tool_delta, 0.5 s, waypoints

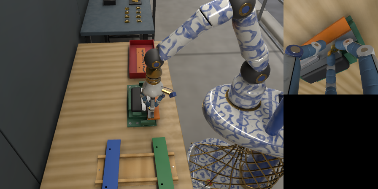R 38 756 684, -1 100 0, -89 -1 -46, 21, tips 0 -19 147, 16 8 147, -16 10 147. Base. Camera 822, -1 71 71, 100 1 0

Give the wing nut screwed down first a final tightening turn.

R507502500500500589499t500500500i500502500m501499499 B500500500
